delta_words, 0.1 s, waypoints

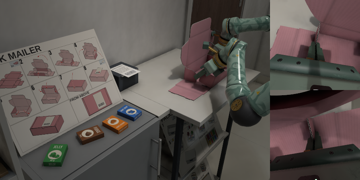R 397 525 1191, -17 98 15, 67 0 74, 3. L 271 502 1025, -51 74 44, 66 0 75, 3. Base. Camera 542, 0 49 87, 100 1 0

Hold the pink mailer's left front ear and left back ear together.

R down 8 away 1 tipaway 0 open 2 L left 2 down 20 away 2 tipnear 3 cw 1 tipright 4 open 1 B501500499
